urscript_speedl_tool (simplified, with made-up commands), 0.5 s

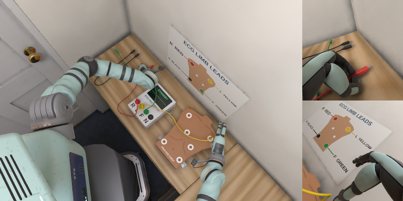R 255 909 174, 23 77 60, 27 -64 72, 81, tips 13 -10 103, 18 89 104, 3 90 105. L -50 1058 572, 33 87 36, 74 -1 -67, 2, tips 15 -26 90, 16 -45 92, 6 -36 62. Base. Camera 1056, -3 94 34, 100 3 0

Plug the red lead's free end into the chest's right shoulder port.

right: speedl(in_tool([0.000, 0.000, 0.001, 0.00, 0.00, 0.00]), a=5)
right: rq_move(0)
right: set_thumb([0.000, 0.000, 0.000])
right: set_index([0.000, 0.000, 0.000])
right: set_middle([0.000, 0.000, 0.000])
left: speedl(in_tool([0.016, 0.000, -0.039, 0.00, 0.00, 0.00]), a=5)
left: rq_move(255)
left: set_thumb([0.001, -0.011, -0.003])
left: set_index([0.000, 0.001, -0.004])
left: set_middle([0.000, 0.001, -0.006])
set_base([0.000, 0.000, 0.000])
